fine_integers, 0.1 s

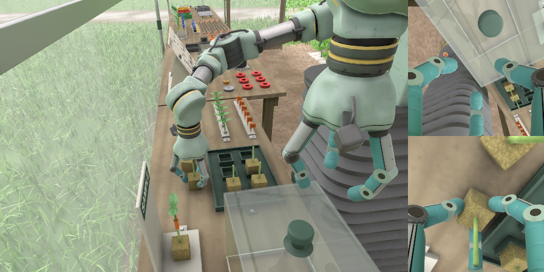R 537 19 36, 0 0 -100, -100 -1 0, 37, tips 0 -25 146, 24 13 146, -24 13 146. L 346 335 289, 0 0 -100, 100 1 0, 54, tips 0 35 147, 30 -18 147, -31 -17 147. Base. Camera 520 596 539, -3 -84 -54, -99 8 -7
53706,1947,3557,-22255,22138,40,3672,0,-2475,14568,2384,1280,14593,-2408,1278,14621,34633,33482,28891,22081,22343,4,5388,0,3473,14681,3010,-1765,14691,-3076,-1712,14700,0,0,0

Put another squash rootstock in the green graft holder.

53584,1943,4812,-22255,22137,40,2192,0,-2205,14490,1628,942,14324,-1742,1039,14390,34618,33465,28901,22090,22352,24,5435,0,3491,14687,2996,-1769,14697,-3065,-1711,14707,8,11,2
